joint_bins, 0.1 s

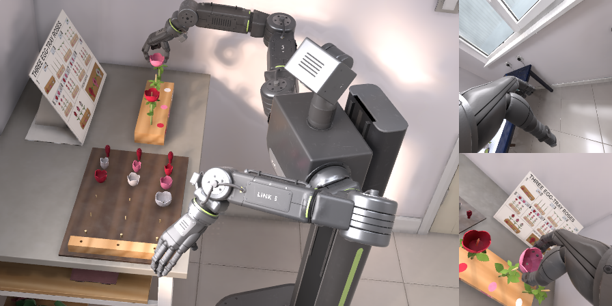R joints 73 116 -73 94 98 -54 0, 326 -654 240, 0 0 -100, 93 -36 0, 40, tips 12 11 105, 20 64 105, 5 64 105, -9 35 48, -18 35 44. L joints -18 131 32 118 93 -65 74, 483 272 353, 0 0 -100, -94 -34 0, 81, tips 13 10 103, 18 -89 104, 3 -90 105, -11 -90 102, -24 -88 86. Torso joints 689. Base. Camera 726 1116 1402, -28 -71 -65, -95 29 10

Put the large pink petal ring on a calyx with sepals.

126 128 125 130 125 132 134 80 128 128 128 128 128 128 128 128 128 128 128 128 128 128 128 128 128 128 128 128 128 128 255 128 128 128 128 128 128 128 128 128 128 128 128 128 128 128 128 128 128 128
